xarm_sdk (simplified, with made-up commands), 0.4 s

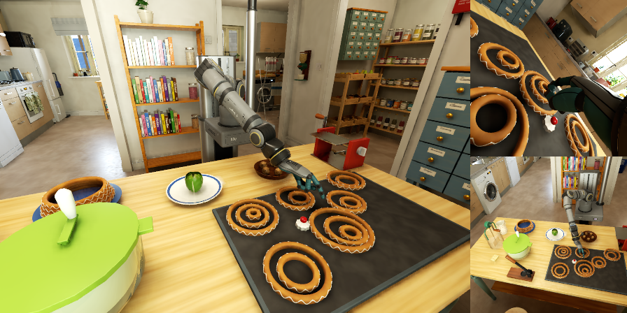R 627 -7 71, 22 10 -97, 88 41 24, 0, tips 27 65 80, 24 92 102, 5 34 54. Base. Camera 1024 -396 433, -84 36 -41, 39 92 -1
arm.set_servo_cartesian([626.7, -6.8, 71.3, 165.9, -0.1, 115.1])
arm.set_gripper_position(0)
arm.move_thumb(27.4, 65.4, 79.8)
arm.move_index(24.2, 91.9, 102.3)
arm.move_middle(4.7, 33.8, 53.8)
base.move(0.0, 0.0, 0.0)

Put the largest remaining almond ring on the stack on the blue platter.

arm.set_servo_cartesian([626.7, -6.9, 71.2, 165.9, -0.1, 115.1])
arm.set_gripper_position(651)
arm.move_thumb(16.9, -1.6, 105.3)
arm.move_index(17.7, 87.9, 104.4)
arm.move_middle(3.3, 77.4, 104.4)
